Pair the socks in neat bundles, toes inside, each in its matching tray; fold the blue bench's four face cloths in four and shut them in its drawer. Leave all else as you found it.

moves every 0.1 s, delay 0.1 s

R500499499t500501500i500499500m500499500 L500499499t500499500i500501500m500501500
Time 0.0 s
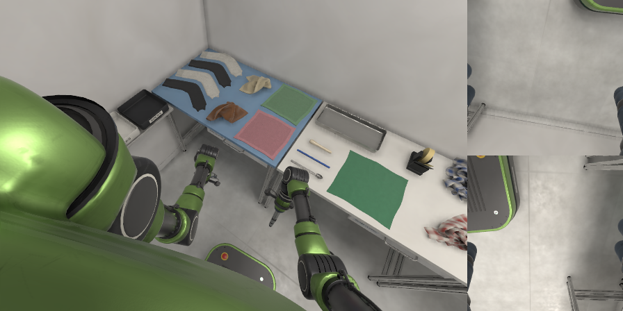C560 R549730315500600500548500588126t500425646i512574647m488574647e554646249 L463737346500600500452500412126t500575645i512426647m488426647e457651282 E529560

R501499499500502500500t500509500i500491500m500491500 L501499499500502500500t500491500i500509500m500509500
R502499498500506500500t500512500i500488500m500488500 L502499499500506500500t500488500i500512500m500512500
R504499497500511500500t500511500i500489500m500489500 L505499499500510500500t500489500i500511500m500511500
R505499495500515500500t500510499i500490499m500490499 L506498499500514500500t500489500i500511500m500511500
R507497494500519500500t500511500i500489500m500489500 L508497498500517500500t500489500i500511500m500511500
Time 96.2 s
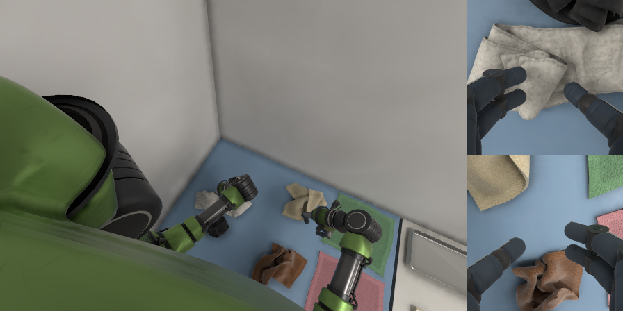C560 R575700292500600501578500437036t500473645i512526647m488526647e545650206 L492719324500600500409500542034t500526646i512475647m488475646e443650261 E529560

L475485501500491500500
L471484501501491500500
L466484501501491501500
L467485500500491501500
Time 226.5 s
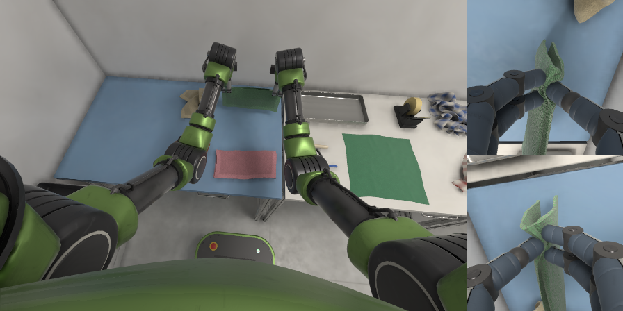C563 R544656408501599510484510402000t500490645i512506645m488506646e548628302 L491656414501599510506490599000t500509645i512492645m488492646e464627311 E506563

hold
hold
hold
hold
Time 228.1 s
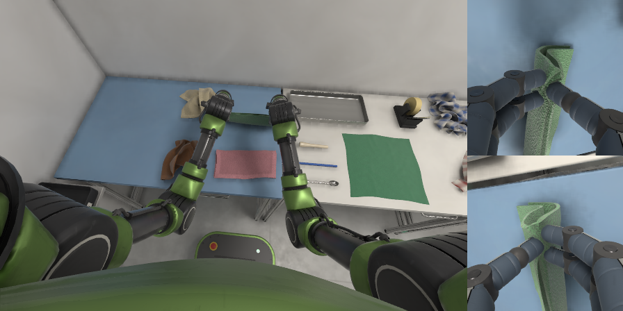C563 R541676386504595532484532407000t500490645i512505645m488505646e549646271 L489676392504595532506468594000t500510645i512492645m488493646e455646281 E506563

R496526460511500498500 L495526460511500499500
R496523463510500498500 L495523463511500499500
R497518470509500499500 L496518470509500499500
R498515476507500500500 L497514476507500499500
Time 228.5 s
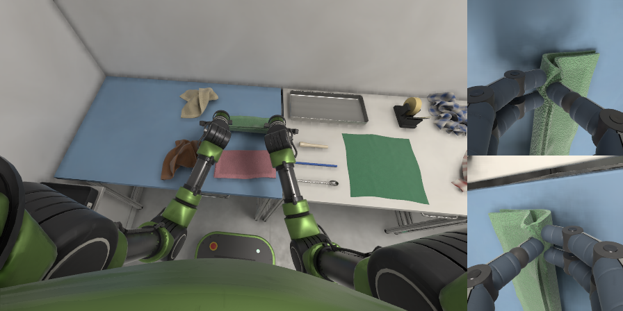C563 R540684375506590543485543411000t500490645i512505645m488505646e552650253 L488684380505590543505457590000t500510645i512493645m488493646e449650264 E506563

R499511483506500500500 L498511483505500499500
R499508487505500499500 L499509487504500499500
L499505492
L499502495502500500500
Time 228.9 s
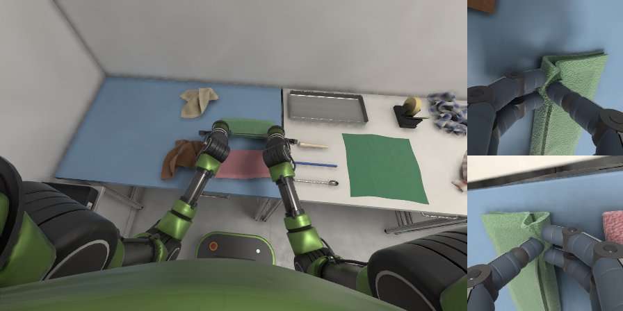C563 R540688369506587549485549414000t500490645i512505645m488505646e554651243 L487688375506587548505451587000t500510645i512493645m488493646e445651256 E506563

L499500498
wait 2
Rt500530481i500479489 Li500521489
Rt500521487i500487493m500486492 Lt500479488i500514493m500515492
Rt500503497i500503499m500502499 Lt500497497i500498499m500499498
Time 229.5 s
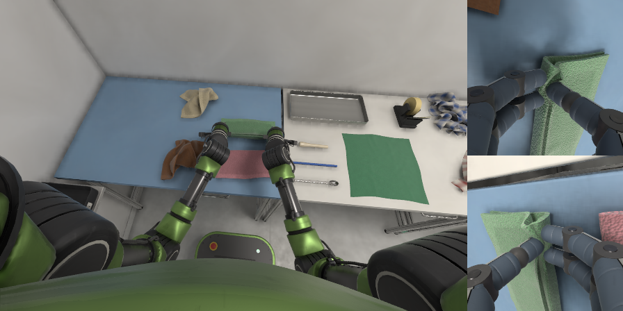C563 R540688369506587550486550415000t500490645i512505645m488505645e554651242 L487688375506587550505450587000t500510645i512493645m488493646e445651254 E506563

Rt500489500i500514501m500514501 Lt500510500i500488501m500488500
Rt500487501i500516502m500516502 Lt500513501i500486502m500486501
Rt500486502i500515502m500516502 Lt500514502i500486502m500486502
R500500499t500494501i500507501m500507501 Lt500506501i500494501m500493501
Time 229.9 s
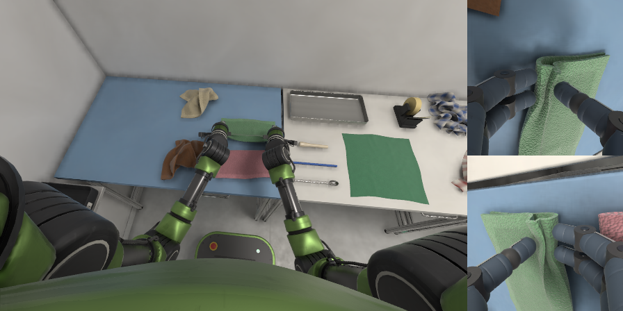C563 R540688369506587550486550415020t500481645i512518646m488518647e554651242 L487688375506587550505450587020t500519645i512482646m488482646e445651254 E506563

Rt500499500i500502500m500502500 Lt500501500m500498500
Ri500499500m500499500 Li500501500m500501500
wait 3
R500498499 L500498499
R500497498499500500500 L500497498499500500500
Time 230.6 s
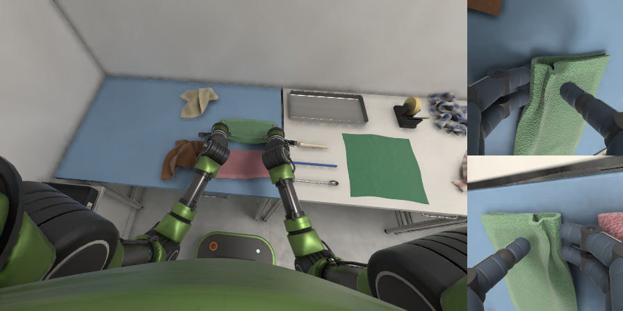C563 R540688369506587550486550415027t500477645i512521647m488522647e554651242 L487688375506587549505450587027t500523645i512479647m488478647e445651254 E506563

R499495496498500501500 L500495496
R499493494 L499493495498500500500
R499490493497500501500 L499491493496500500500
R499486493492501501500 L498487493492499501500
